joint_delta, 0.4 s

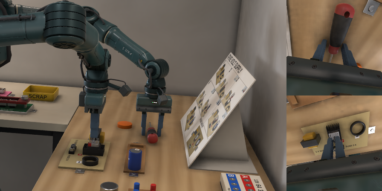R joints 103 21 -117 105 -84 66 -94, 408 -55 888, 1 0 -100, -9 -100 0, 8. L joints 92 12 -122 54 -68 66 124, 589 130 832, -1 0 -100, -100 3 1, 40. Torso joints 382. Base. Camera 425 -1329 1346, 8 96 -26, 99 -7 7

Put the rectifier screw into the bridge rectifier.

R497501498501499498500497 L500500500500500500500501 T499 B500500500
